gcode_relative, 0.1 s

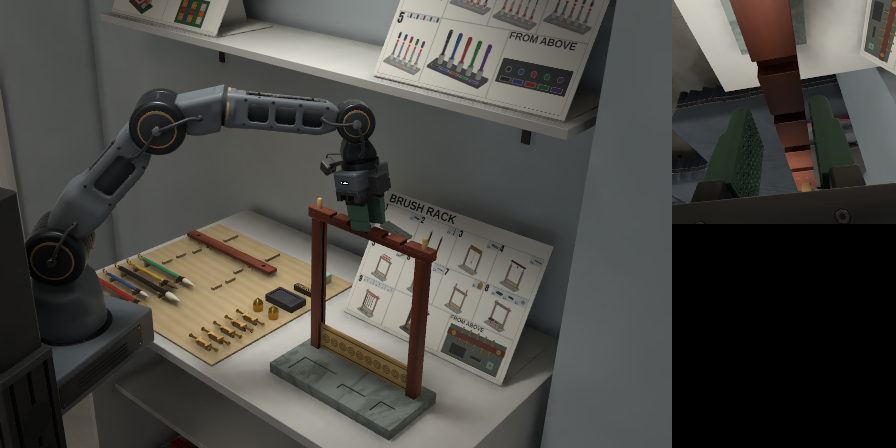R 319 -508 359, -5 -21 -98, 96 -27 1, 35. Base. Camera -915 -1003 986, 82 37 -43, 42 -91 2

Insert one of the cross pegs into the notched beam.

G91 G1 X-8.6 Y16.4 Z3.4 A-1.0 B-1.9 C0.2 S24.7
